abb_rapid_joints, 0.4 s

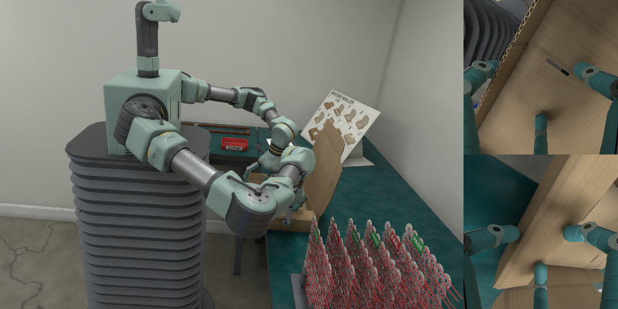R joints 71 39 -79 108 -123 89 131, 470 -103 58, 1 34 -94, 3 94 34, 58, tips 0 -37 139, 32 19 138, -32 19 138. L joints 79 29 -94 102 -124 110 98, 412 127 29, -26 6 -96, 47 88 -7, 94, tips 0 53 147, 49 -28 146, -49 -28 146. Torso joints 341. Base. Camera 267 -1028 661, 2 91 -41, 100 1 7
T_ROB_R: MoveAbsJ [70.8,39.4,-78.6,107.6,-123.3,89.1,131.0], vmax, fine, tool0;
T_ROB_R: g_MoveTo 58.1;
T_ROB_R: Set_thumb [0.0,-36.5,138.9];
T_ROB_R: Set_index [32.1,19.2,138.5];
T_ROB_R: Set_middle [-32.3,18.6,138.0];
T_ROB_L: MoveAbsJ [78.8,29.3,-94.2,101.8,-123.6,110.2,98.4], vmax, fine, tool0;
T_ROB_L: g_MoveTo 94.4;
T_ROB_L: Set_thumb [0.0,52.7,146.5];
T_ROB_L: Set_index [49.1,-28.0,146.2];
T_ROB_L: Set_middle [-49.0,-27.9,146.5];
Set_torso [341.1];
Set_base [0.0,0.0,0.0];

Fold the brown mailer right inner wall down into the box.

T_ROB_R: MoveAbsJ [71.7,37.7,-80.8,107.2,-125.6,90.9,132.2], vmax, fine, tool0;
T_ROB_R: g_MoveTo 48.0;
T_ROB_R: Set_thumb [0.0,-31.5,132.9];
T_ROB_R: Set_index [28.1,16.2,133.6];
T_ROB_R: Set_middle [-27.3,15.6,133.0];
T_ROB_L: MoveAbsJ [78.9,28.1,-95.9,99.5,-123.4,111.1,96.2], vmax, fine, tool0;
T_ROB_L: g_MoveTo 73.8;
T_ROB_L: Set_thumb [0.0,52.8,146.8];
T_ROB_L: Set_index [27.5,-10.6,143.1];
T_ROB_L: Set_middle [-37.0,-30.9,148.5];
Set_base [0.0,0.1,0.0];
